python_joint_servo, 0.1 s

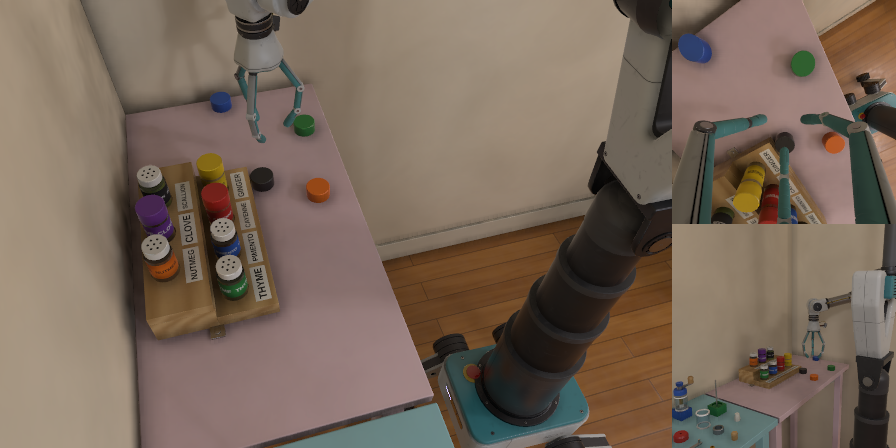R joints 80 75 -96 114 81 -77 -82, 479 -421 94, 0 1 -100, -53 85 1, 59, tips 0 -36 199, 31 18 199, -30 18 199. Torso joints 463. Base. Camera 528 386 796, -14 -60 -79, -97 22 0
arm.servo_j([1.399, 1.303, -1.679, 1.984, 1.416, -1.336, -1.433])
arm.gripper.move(0.059)
arm.move_thumb(0.000, -0.036, 0.199)
arm.move_index(0.031, 0.018, 0.199)
arm.move_middle(-0.030, 0.018, 0.199)
torso.move(0.463)
base.move(0.000, 0.000, 0.000)

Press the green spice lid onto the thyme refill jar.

arm.servo_j([1.335, 1.443, -1.706, 2.034, 1.368, -1.259, -1.508])
arm.move_thumb(0.000, -0.035, 0.199)
arm.move_middle(-0.031, 0.018, 0.199)
